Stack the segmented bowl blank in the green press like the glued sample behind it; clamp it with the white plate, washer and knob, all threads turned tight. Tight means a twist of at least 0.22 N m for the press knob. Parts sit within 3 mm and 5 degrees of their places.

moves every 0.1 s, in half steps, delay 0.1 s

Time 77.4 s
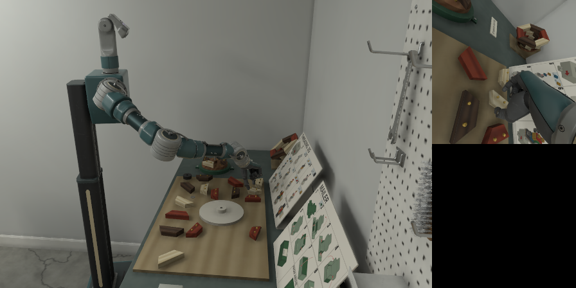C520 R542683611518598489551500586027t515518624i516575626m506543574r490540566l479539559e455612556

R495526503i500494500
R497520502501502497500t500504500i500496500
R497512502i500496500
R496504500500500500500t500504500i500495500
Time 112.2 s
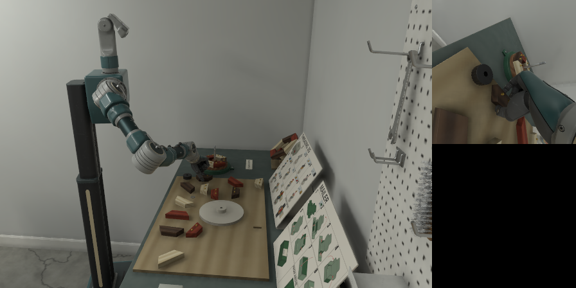C520 R485689643537593498506500600019t515522624i515569626m507544575r490540566l478539560e441621547

Rt501510498i502489497m500500497r500500497l501501498
Rt501516496i502484495
R498496501i502486496m500500497r500500497l501501497
R499484503i502485496m500500497r500500497
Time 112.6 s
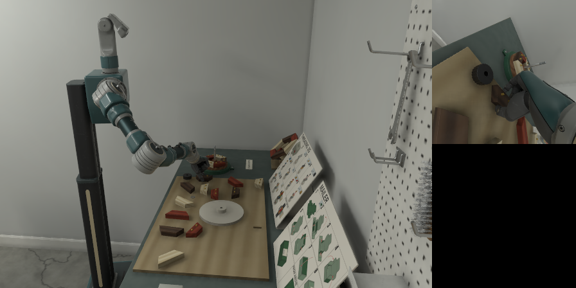C520 R485689643537593498506500600018t515523624i515567625m507544572r490540564l479540558e441621547

R501470506500502500500m500500497l500500498
R508454514500506500500m500500497r500500497l500500498
R518446522500510500500
R531452535500520500500m500500497r500501497l500501498
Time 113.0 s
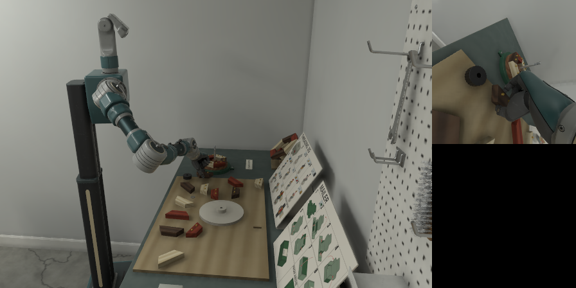C520 R486684644537593497508500600017t515523624i515567625m507544569r490540561l479540555e442620547

R543466546500530500500
R547478553500534500500m500500497r500501498l500501498
R548484555499536498500
R549488552499536498500m500501498r500501498l500501498
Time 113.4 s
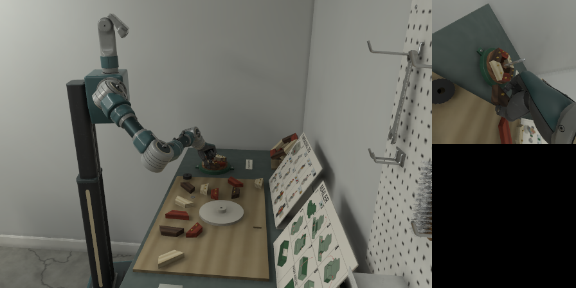C520 R495676653536593490527500596017t515523624i515567625m507544565r490541558l478541553e448624557

R548488550501536497500e528520575
R548488555501534497500
R546488559499534498500m500500499r499502499
R541488559500534500500
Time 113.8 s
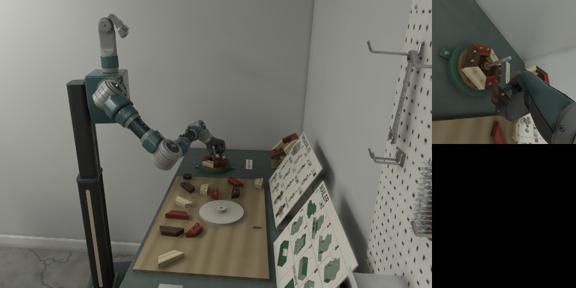C520 R507674664533593481552500585018t515523624i515567625m507545563r490542556l478542551e454630574

R535488556502534499500
R528488553501536497500
R519488554499536498500
R510490557499534498500
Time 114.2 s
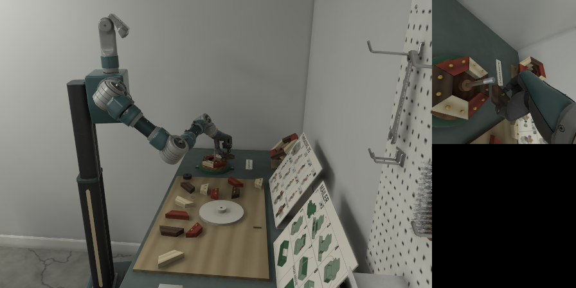C520 R515671675526593473573499569018t515523624i515567625m507545563r490543555l478542551e458632594

R502490560499532498500
R493494561499528498500
R486500561499524498500e501478577
R482508544499516498500e504478552
